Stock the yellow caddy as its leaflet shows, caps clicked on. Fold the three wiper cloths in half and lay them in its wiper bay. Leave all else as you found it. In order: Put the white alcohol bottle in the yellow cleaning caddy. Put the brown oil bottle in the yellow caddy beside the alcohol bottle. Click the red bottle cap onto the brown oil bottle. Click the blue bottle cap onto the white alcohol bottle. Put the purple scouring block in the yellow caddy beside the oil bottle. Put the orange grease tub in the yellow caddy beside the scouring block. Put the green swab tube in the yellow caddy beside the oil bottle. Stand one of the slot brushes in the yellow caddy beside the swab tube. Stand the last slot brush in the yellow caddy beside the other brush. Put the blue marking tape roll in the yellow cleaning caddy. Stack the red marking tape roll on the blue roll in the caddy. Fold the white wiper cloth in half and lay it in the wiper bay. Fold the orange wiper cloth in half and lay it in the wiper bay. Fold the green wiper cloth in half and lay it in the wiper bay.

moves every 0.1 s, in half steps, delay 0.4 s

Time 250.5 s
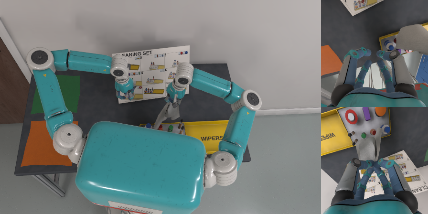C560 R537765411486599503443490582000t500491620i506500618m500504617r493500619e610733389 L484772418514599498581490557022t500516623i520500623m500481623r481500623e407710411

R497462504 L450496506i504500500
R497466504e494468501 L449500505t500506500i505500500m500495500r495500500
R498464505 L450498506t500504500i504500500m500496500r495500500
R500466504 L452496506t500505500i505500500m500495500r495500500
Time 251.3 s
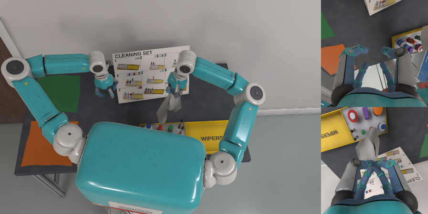C560 R537750414486599503443490582000t500491620i506500618m500504617r493500619e609720390 L461773422513599498581490557045t500529623i529500623m500471623r471500623e388710398

hold
hold
L499498498
R499496498
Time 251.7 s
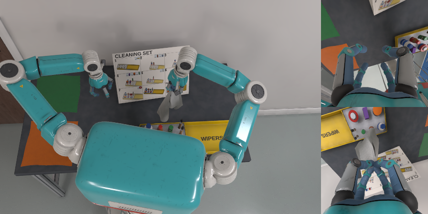C560 R537747414486599503443490582000t500491620i506500618m500504617r493500619e609716390 L457773422513599497581490557050t500532623i531500623m500469623r468500623e384710394

hold
L499498498
hold
hold
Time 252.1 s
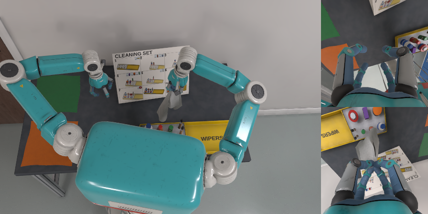C560 R537747414486599503443490582000t500491620i506500618m500504617r493500619e609716390 L457772422513599498581491557050t500532623i531500623m500469623r468500623e384709394

hold
hold
B500500505
B499500514
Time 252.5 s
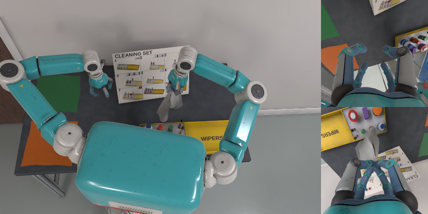C560 R537746414486599503443490582000t500491620i506500618m500504617r493500619e609716390 L456773422513599498581491557050t500532623i531500623m500469623r468500623e384709394

B498500527
L497496495 B498501540
B498502550
R498498501 B497504559
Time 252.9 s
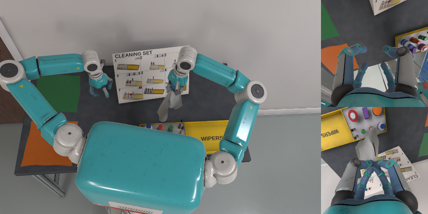C560 R537747415486599503443490581000t500491620i506500618m500504617r493500619e609716390 L456773422513599498581491558050t500532623i531500623m500469623r468500623e384709394

R499500503 B497505567
L499498498 B497507573
R497498499 B496509575
L499498498 B495512576
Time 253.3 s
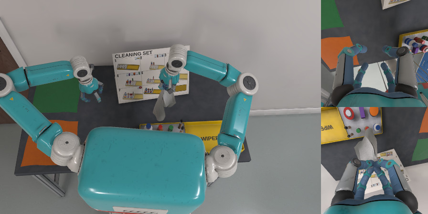C560 R526746416486599501433490574000t500491620i506500618m500503617r493500619e602716399 L445772414513599499574490567050t500532623i531500623m500469623r468500623e378709380

B496514577
B496517575
B497520568
L501498502 B498522563
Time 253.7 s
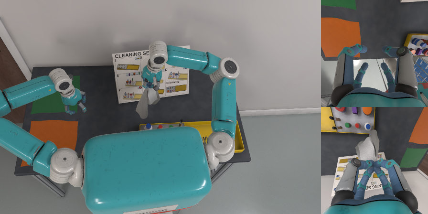C560 R508747417486599498419490558000t500491620i506500618m500503617r493500619e585716416 L429773398513599502558490581050t500532623i531500623m500469623r468500623e371709351

B499524555
B500526544
B502527536
B503529522
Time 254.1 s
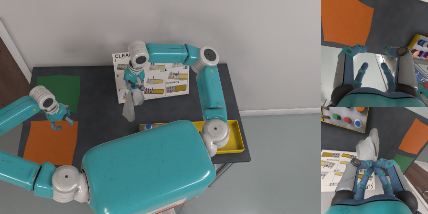C560 R490747414487599495409490540000t500491620i506500618m500503617r494500619e566716430 L417772379513599505540490591050t500532623i531500623m500469623r468500623e370709321

R500498500
L504498503
R505496497
hold
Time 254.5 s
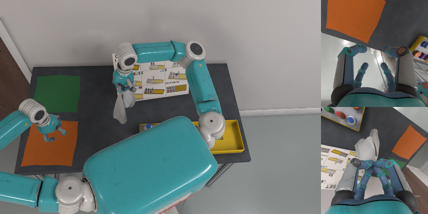C560 R480746411487599494405490529000t500491620i506500618m500504617r494500619e552716436 L412772367512599506529490595050t500532623i531500623m500469623r468500623e372709302

hold
hold
hold
hold
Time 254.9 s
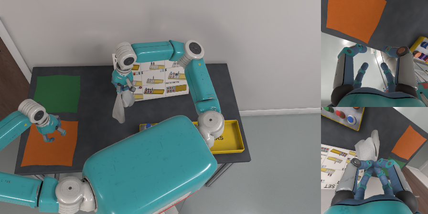C560 R480746411487599494405490529000t500491620i506500618m500504617r494500619e551716436 L412773368512599506529491595050t500532623i531500623m500469623r468500623e372709301

B500500500
hold
hold
R502496499 L502498499
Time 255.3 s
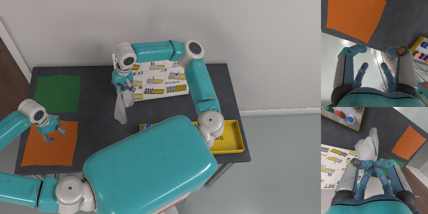C560 R480747411487599494405490529000t500491620i506500618m500504617r494500619e551716437 L412773368512599506529491595050t500532623i531500623m500469623r468500623e372709301

R502498504
L503498501
hold
R500498496 L500496496
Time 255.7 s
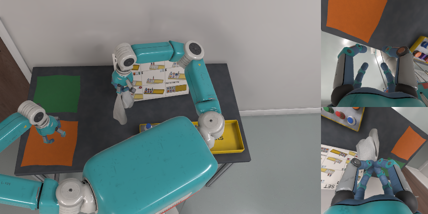C560 R480746410487599494405490529000t500491620i506500618m500504617r494500619e551716436 L412773367512599506528490595050t500532623i531500623m500469623r468500623e373709300

hold
L499498498
R501496497
hold
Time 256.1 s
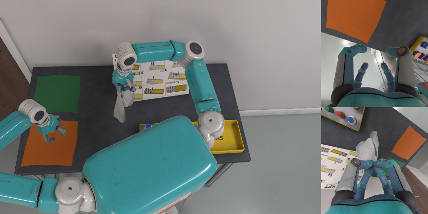C560 R480746411487599494405490529000t500491620i506500618m500504617r494500619e552716436 L412773368512599506529490595050t500532623i531500623m500469623r468500623e372710302

hold
hold
hold
hold
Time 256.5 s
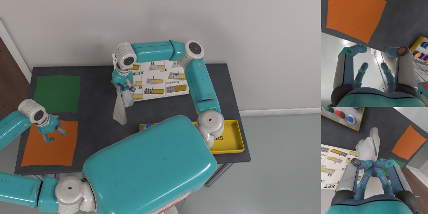C560 R480747411487599494405490529000t500491620i506500618m500504617r494500619e551716436 L412773368512599506529491595050t500532623i531500623m500469623r468500623e372709301

hold
hold
hold
hold
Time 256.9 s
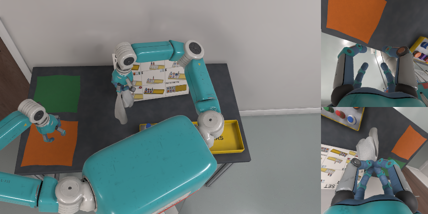C560 R480747411487599494405490529000t500491620i506500618m500504617r494500619e551716436 L412773368512599506529491595050t500532623i531500623m500469623r468500623e372709301

hold
hold
hold
hold
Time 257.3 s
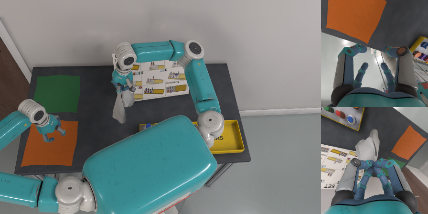C560 R480747411487599494405490529000t500491620i506500618m500504617r494500619e551716436 L412773368512599506529491595050t500532623i531500623m500469623r468500623e372709301

hold
hold
hold
hold
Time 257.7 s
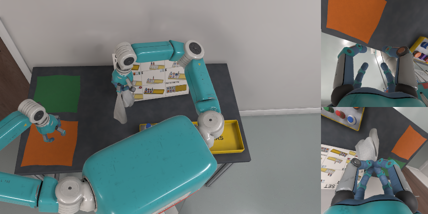C560 R480747411487599494405490529000t500491620i506500618m500504617r494500619e551716436 L412773368512599506529491595050t500532623i531500623m500469623r468500623e372709301

hold
hold
hold
hold
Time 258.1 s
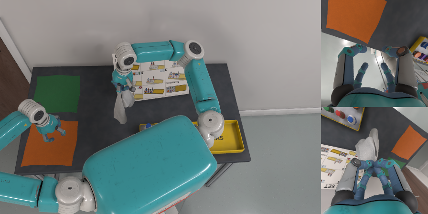C560 R480747411487599494405490529000t500491620i506500618m500504617r494500619e551716436 L412773368512599506529491595050t500532623i531500623m500469623r468500623e372709301

hold
hold
hold
hold
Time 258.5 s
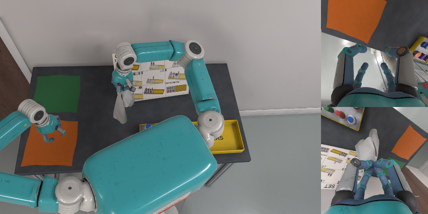C560 R480747411487599494405490529000t500491620i506500618m500504617r494500619e551716436 L412773368512599506529491595050t500532623i531500623m500469623r468500623e372709301

hold
hold
hold
hold
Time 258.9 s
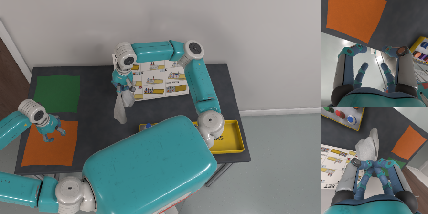C560 R480747411487599494405490529000t500491620i506500618m500504617r494500619e551716436 L412773368512599506529491595050t500532623i531500623m500469623r468500623e372709301

hold
hold
R488502494500502500500 L493498503500502500500i501500500m500499500r499500500
R478508491500506500500 L484500508500506500500t500501500i502500500m500498500r498500500
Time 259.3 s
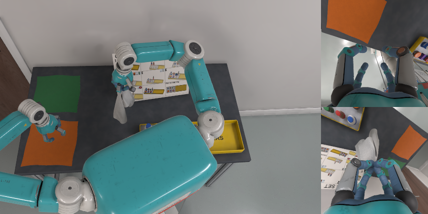C560 R480747411487599494405490529000t500491620i506500618m500504617r494500619e551716436 L412773368512599506529491595050t500532623i531500623m500469623r468500623e372709301

R462514485500508500500 L472502511500508500500
R452518483500510500500 L463504516500510500500t500502500i502500500m500498500r498500500
R448522481500512500500 L462504518500512500500
R448522481501512502500 L462504518500512500500t500503500i502500500m500498500r498500500
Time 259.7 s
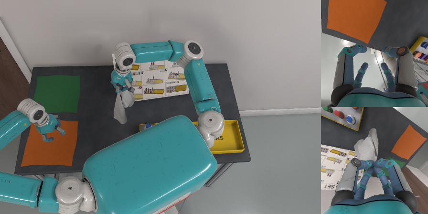C560 R478747411487599494405490530000t500491620i506500618m500504617r494500619e550716436 L410773368512599506530491595051t500532623i532500623m500468623r468500623e372710301

R448520481503512501500 L462504518502512499500t500502500i502500500
R448520481502512499500 L462504518502512499500t500502500i503500500m500497500r497500500
R448520481500512500500 L462502518500512500500i502500500r498500500
R448520481501512502500 L462502518501512502500t500502500i502500500m500497500r498500500
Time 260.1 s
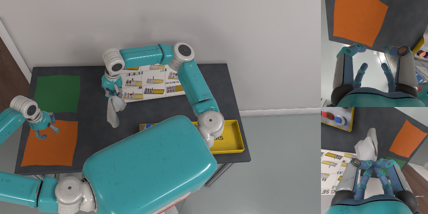C560 R468752407487599494408490538000t500491620i506500618m500504617r494500619e541717434 L403774372513599505537491592055t500534623i534500623m500466624r466500623e372711302

R449520482501512502500 L462504518501512502500
R448520481500510500500 L462504518500510500500t500502500i502500500m500498500r498500500
R448520481500512500500 L462502518500510500500t500502500i502500500r498500500
R448522481501512502500 L462502518500512500500t500502500i503500500m500498500r497500500
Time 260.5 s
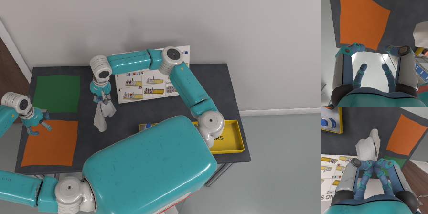C560 R456757404487599496412490546000t500491620i506500618m500504617r493500619e531719429 L394775377514599504546490588059t500536623i536500623m500464624r464500623e372713304

R448520481501512502500 L462504518500512500500t500502500
R448518481501512502500 L464504517503512501500t500502500i503500500m500497500r497500500
R448520481500512500500 L464502517503512501500
R451520481500510500500 L464502517500510500500t500502500
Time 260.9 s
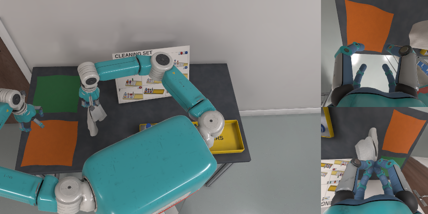C560 R444762400487599497416491554000t500491620i506500618m500504617r493500619e521721422 L385777381514599503553490584064t500538623i538500623m500462623r462500623e372715308

R462516485501508502500 L469502515500508500500
R475508490501506502500 L480502510500506500500
L490498503501504502500
R498498496
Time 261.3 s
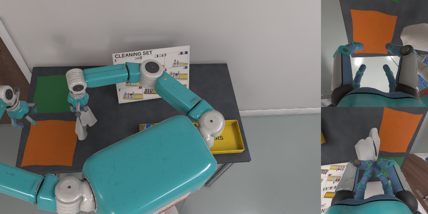C560 R433768396487599498421491561000t500491620i506500618m500504617r493500619e511722413 L377778385514599502561490579068t500540623i541500623m500459623r459500623e373718312

hold
L502498499500500500500
hold
hold
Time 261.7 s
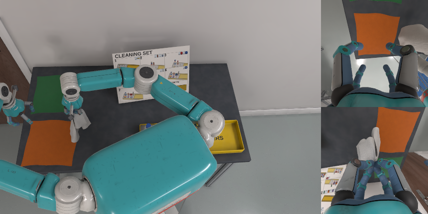C560 R428770394486599499424490564000t500491620i505500618m500504617r493500619e506723407 L372779387514599501564490576069t500542623i541500623m500459623r459500623e373719315

hold
hold
hold
hold
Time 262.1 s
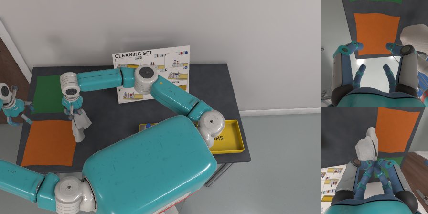C560 R428770395486599499424490564000t500491620i505500618m500504617r493500619e506723407 L372779387514599501564490576070t500542623i541500623m500459623r459500623e373719315

hold
hold
hold
hold
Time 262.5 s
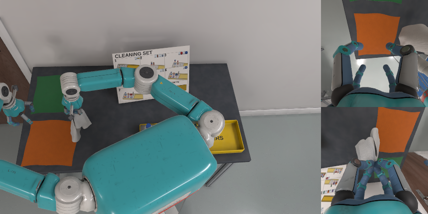C560 R428770395486599499424490564000t500491620i505500618m500504617r493500619e506723407 L373779387514599501564490576070t500542623i541500623m500459623r459500623e373719315

hold
hold
hold
hold
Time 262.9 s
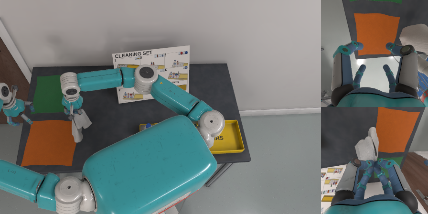C560 R428770395486599499424490564000t500491620i505500618m500504617r493500619e506723407 L373779387514599501564490576070t500542623i541500623m500459623r459500623e373719315

hold
R502506499
R504518498
R505532497e503512505
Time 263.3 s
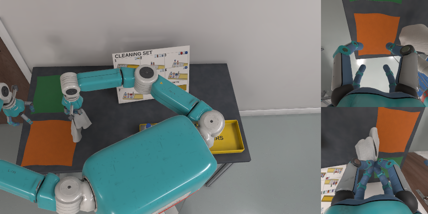C560 R428770395486599499424490564000t500491620i505500618m500504617r493500619e506723407 L373779387514599501564490576070t500542623i541500623m500459623r459500623e373719315

R506542499
R511544499
R515544499
R520542499
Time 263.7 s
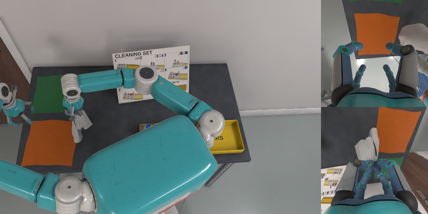C560 R428773394486599499424490564000t500491620i505500618m500504617r493500619e506725407 L373779387514599501564490576070t500542623i541500623m500459623r459500623e373719315

R523540498
R526536499
R531536500
R533536500
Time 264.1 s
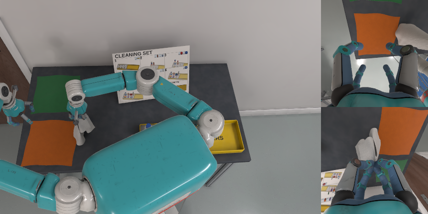C560 R431783395486599499424490564000t500491620i505500618m500504617r493500619e508730410 L373779387514599501564490576070t500542623i541500623m500459623r459500623e373719315

R531534500
R531534500
R533534500
R533534500
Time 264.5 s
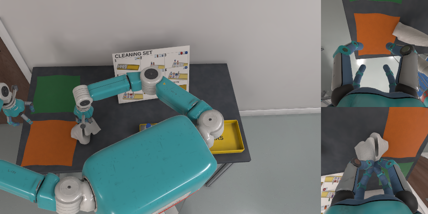C560 R437792395486599499424490564000t500491620i505500618m500504617r493500619e512735414 L373779387514599501564490576070t500542623i541500623m500459623r459500623e373719315

R533534500
R533532500e523514516
R533534500
R533532500
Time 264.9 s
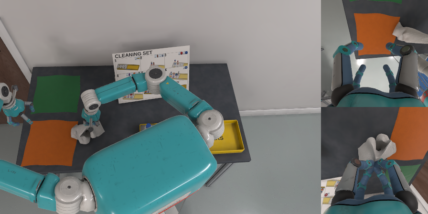C560 R443800395486599499424490564000t500491620i505500618m500504617r493500619e518740418 L373779387514599501564490576070t500542623i541500623m500459623r459500623e373719315

R533532500
R536530500
R538530500499500498500
R540528501
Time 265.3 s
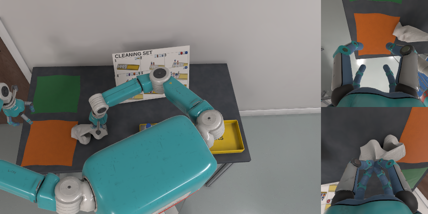C560 R450809395486599499424490564000t500491620i505500618m500504617r493500619e523744422 L373779387514599501564490576070t500542623i541500623m500459623r459500623e373719315

R540526501
R540522501
R542522500
R542522500
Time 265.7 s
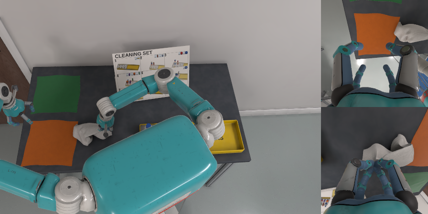C560 R458816396487599499424490564000t500491620i505500618m500504617r493500619e529749424 L373779387514599501564490576070t500542623i541500623m500459623r459500623e373719315

R543522501
R543522501
R543522501498502501500
R542522500e534508510
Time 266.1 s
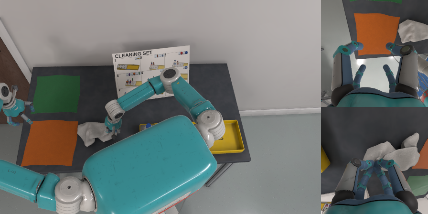C560 R467822396487599499424490564000t500491620i505500618m500504617r493500619e536752427 L373779387514599501564490576070t500542623i541500623m500459623r459500623e373719315

R542520500500500500500
R533516500
R524512499
R513504498
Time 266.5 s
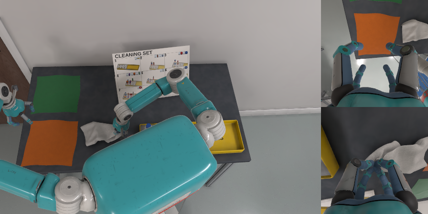C560 R476827396486599499424490564000t500491620i505500618m500504617r493500619e544755430 L373779387514599501564490576070t500542623i541500623m500459623r459500623e373719315

hold
hold
hold
hold
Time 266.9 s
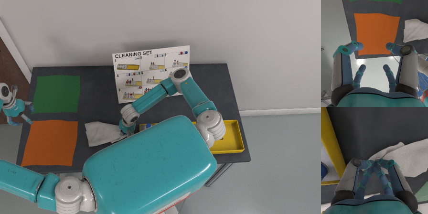C560 R483831397486599499424490564000t500491620i505500618m500504617r493500619e550757431 L373779387514599501564490576070t500542623i541500623m500459623r459500623e373719315

R500498500
hold
R500496500
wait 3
L519506498500498500500e500496500
L538516495501496497500t500499500e498500496
R499500498 L556526493501494497500e497506495
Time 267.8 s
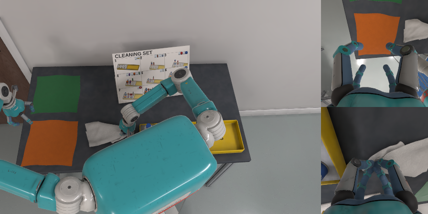C560 R483831397486599499424490564000t500491620i505500618m500504617r493500619e550757431 L373779387514599501564490576070t500542623i541500623m500459623r459500623e373719315

L572536492501494497500i499500500m500501500r501500500
R499500498 L578540491501494497500
R499500498 L581540492500492496500t500499500i498500500m500502500r502500500
R499500498 L581540492500492496500i499500500m500501500r501500500
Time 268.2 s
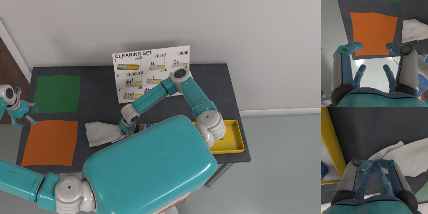C560 R483831397486599499424490564000t500491620i505500618m500504617r493500619e550757431 L378782387515599502562489578069t500541623i541500623m500459623r459500623e373719315

L580540490500492496500i499500500m500502500r501500500
R497500499 L580538490501492497500m500500499
L581538492501494497500i499500500m500501500r501500500
L581540492502494495500
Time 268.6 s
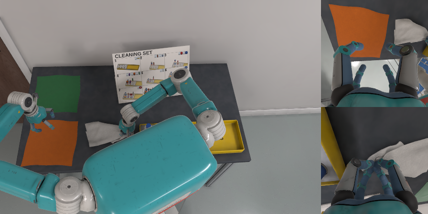C560 R482831397486599499424490564000t500491620i505500618m500504617r493500619e550757431 L395791385517598503557488581067t500541623i540500623m500460623r460500623e373722314

R499500498 L579540493502492495500i499500500m500501500r501500500
L578540491501492497500t500499500m500500499
R499500498 L578540491501492497500i499500500m500501500r501500500e517528534
R497500499 L577544494500494496500t500499500e517528534
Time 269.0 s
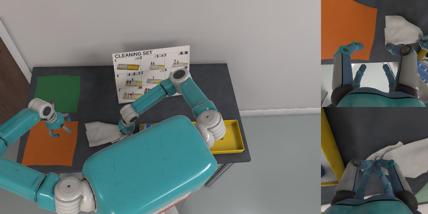C560 R482832397486599499424490564000t500491620i505500618m500504617r493500619e549757431 L413800384519598504553486584066t500540623i540500623m500461623r460500623e374727318

L573550496500494496500
R499498498 L564560500
R499498498 L552562506
R499500498 L538556506
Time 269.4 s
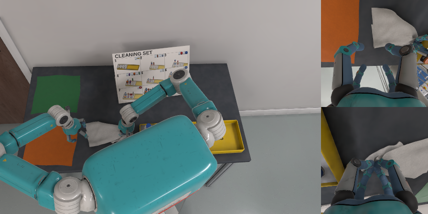C560 R481832397486599499424490564000t500491620i505500618m500504617r493500619e549757430 L430810383522597506547484587065t500539623i539500623m500461623r461500623e377733324

L525540506m500499500
L512520501
hold
L502498499
